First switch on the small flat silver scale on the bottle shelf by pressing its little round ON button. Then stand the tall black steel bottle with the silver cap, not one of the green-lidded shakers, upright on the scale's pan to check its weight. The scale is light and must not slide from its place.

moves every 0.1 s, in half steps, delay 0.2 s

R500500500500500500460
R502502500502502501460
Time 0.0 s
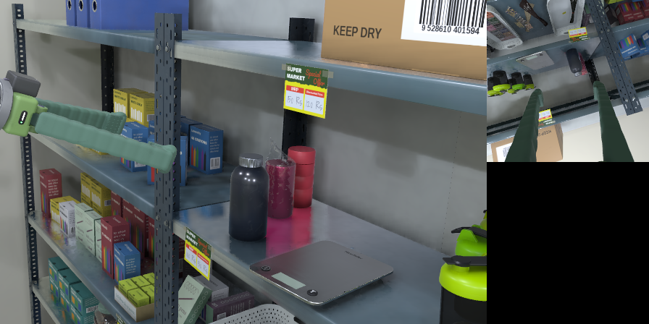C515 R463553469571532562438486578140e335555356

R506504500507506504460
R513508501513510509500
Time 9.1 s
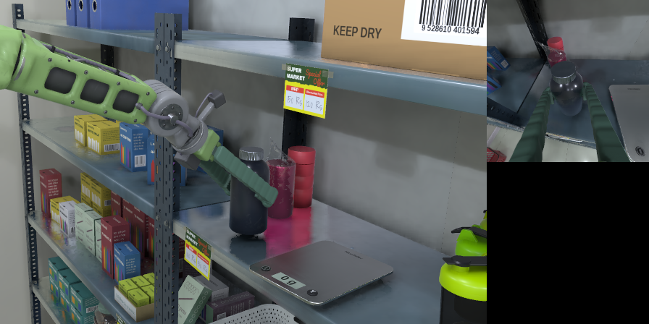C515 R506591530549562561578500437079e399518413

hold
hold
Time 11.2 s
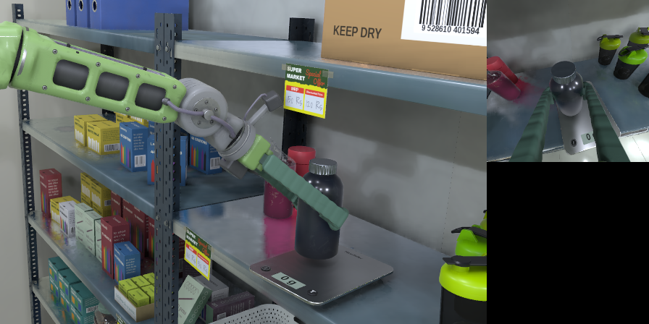C515 R539587492567562540551501414079e401518413

R508510490498502499500
R501508496
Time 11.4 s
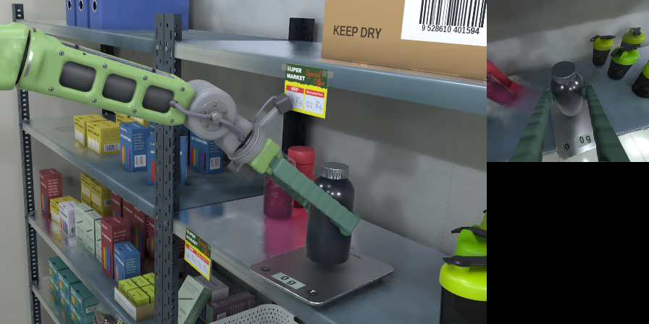C515 R544588487568562539549501413079e403518413

hold
hold
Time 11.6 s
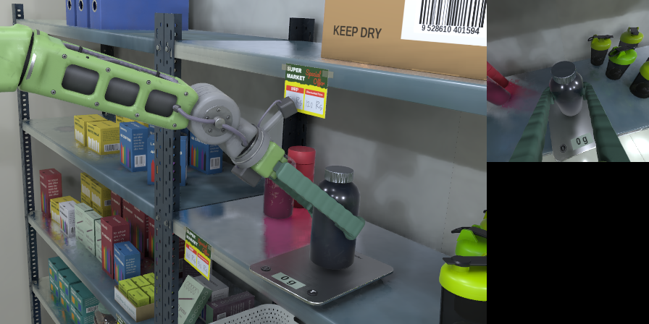C515 R544589487569562538548500413079e403518413

hold
R500504502
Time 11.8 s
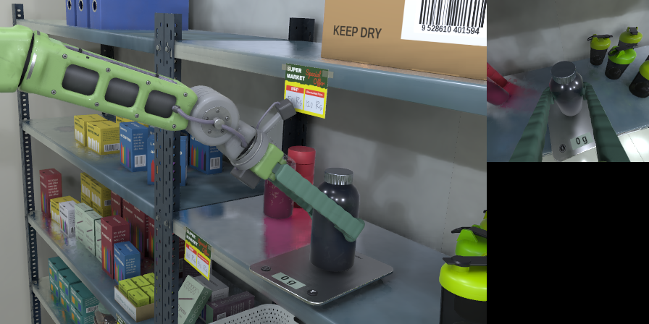C515 R544590486569562538548500412079e403518413

R500510500502500500525
R500510500
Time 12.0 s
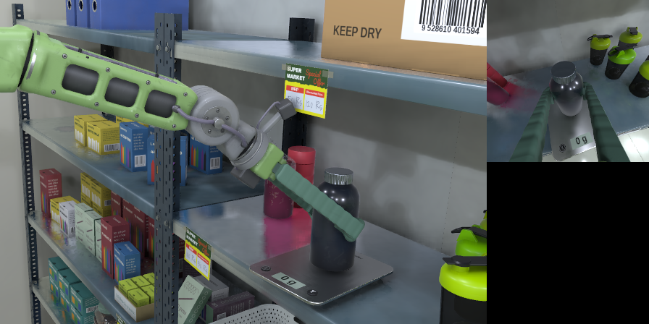C515 R544590486569562538548500412079e403518413

R500504500
hold
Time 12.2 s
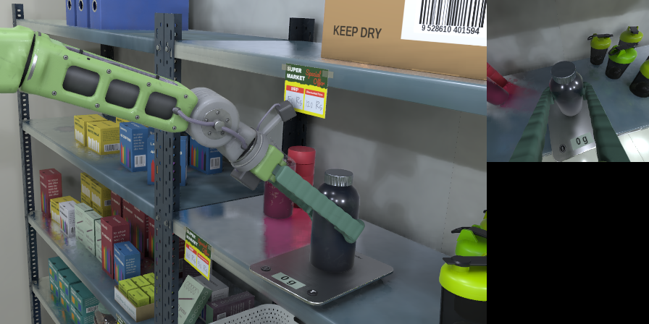C515 R544591487569562538548500412079e403518413

R500502500
hold
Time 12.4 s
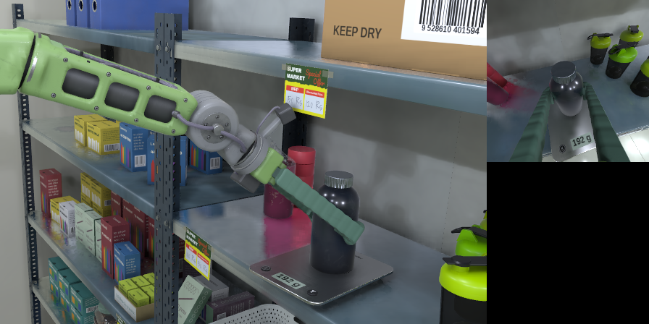C515 R544591487569561538548500412082e403518413

hold
hold
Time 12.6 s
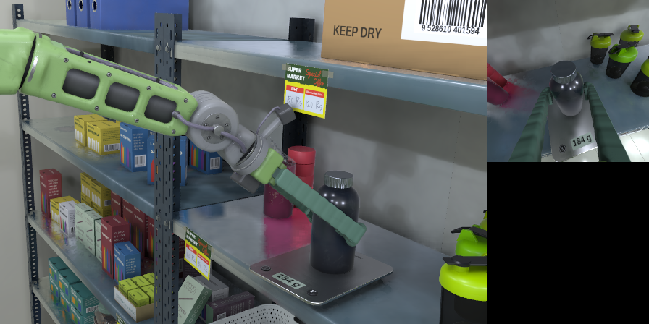C515 R544591487569561538548500412098e403518413

hold
R488500493
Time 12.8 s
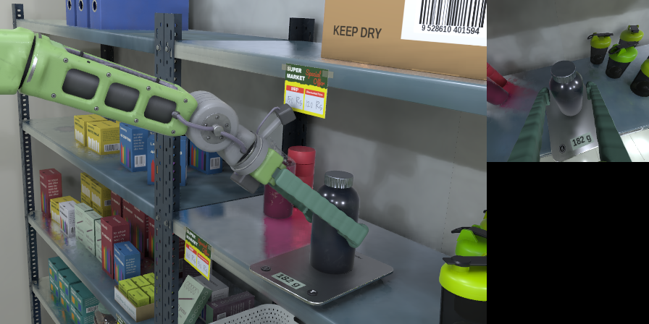C515 R544591487569561538548500412104e403518413

R474496486
R457492478
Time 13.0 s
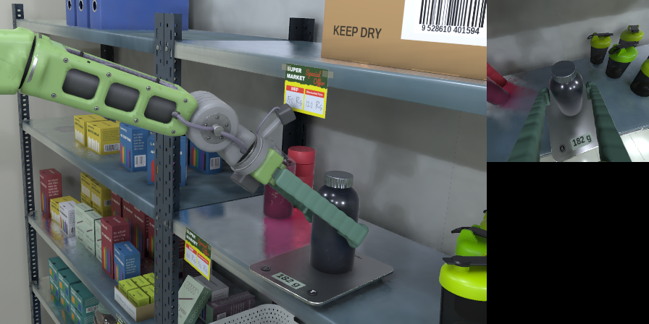C515 R544591487569561538548500412104e403518413

R446492473
R433492465
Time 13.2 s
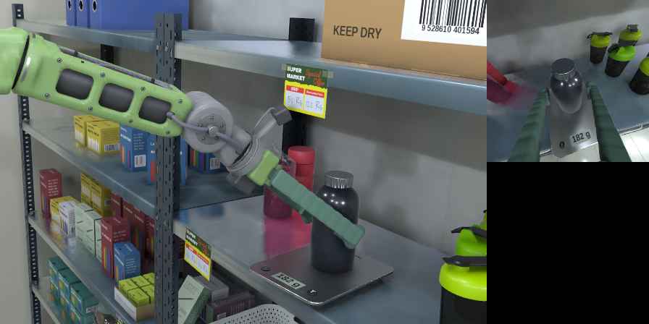C515 R542591485569561538548500412104e400518412

R426490459
R430490462
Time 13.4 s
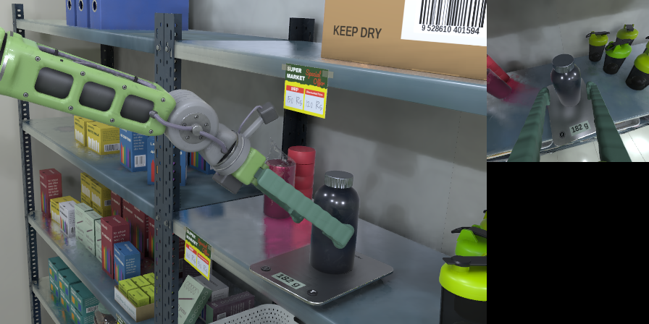C515 R534590481570561538548500412104e390518407

R440492468
R457496478
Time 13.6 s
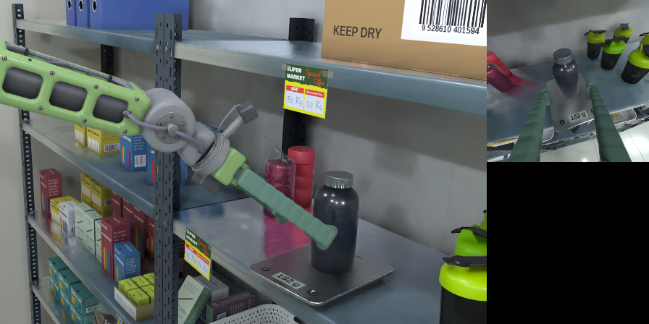C515 R528589477570561538548500412104e385519405

R469496485
R485498491
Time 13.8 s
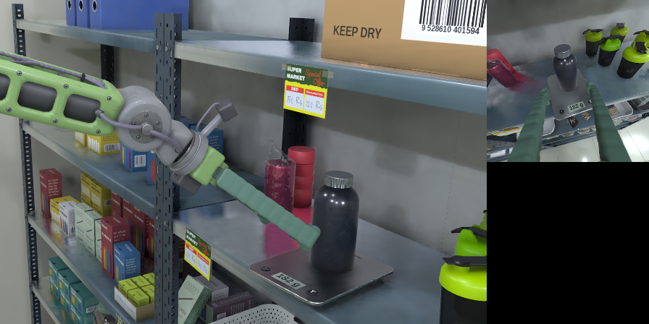C515 R521588474570560538548500412104e378520401

hold
hold
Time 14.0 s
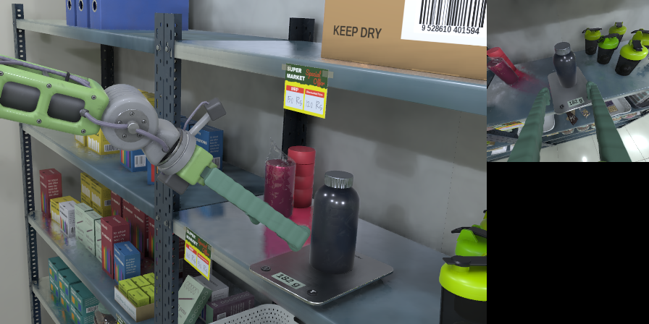C515 R517588472570561538548500412104e374521400

hold
R498500500
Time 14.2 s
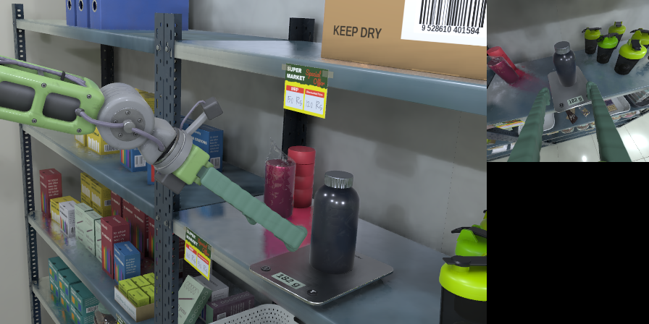C515 R517588471569561538548500412104e374521400

hold
hold
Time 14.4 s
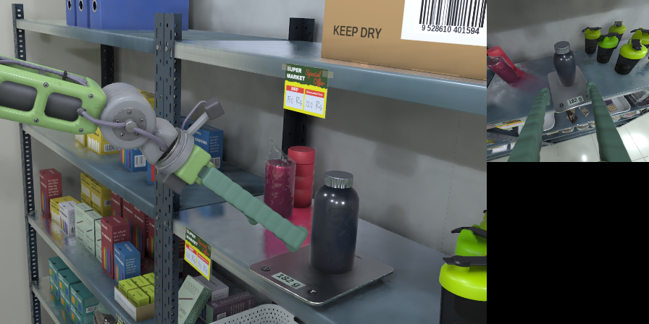C515 R517588471569561538548500412104e374521399

hold
hold
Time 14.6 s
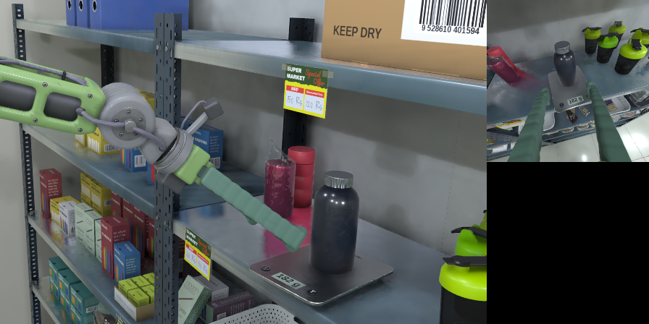C515 R517588471569561538548500412104e374521399

hold
hold
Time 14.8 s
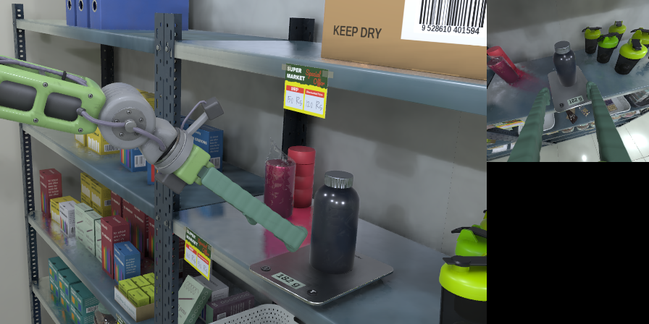C515 R517588471569561538548500412104e374521399

hold
hold
